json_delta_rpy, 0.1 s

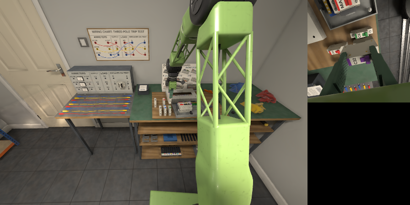R 761 110 185, -1 1 -100, -99 -10 1, 44. Base. Head 3 38. Camera 26 200 694, 78 4 -62, 6 -100 0

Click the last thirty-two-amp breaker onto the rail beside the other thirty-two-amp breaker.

{"arm": {"position": {"x": 4.8, "y": -22.3, "z": 1.1}, "rotation": {"roll": 0.1, "pitch": -0.2, "yaw": 0.2}, "grip": 0.28}}
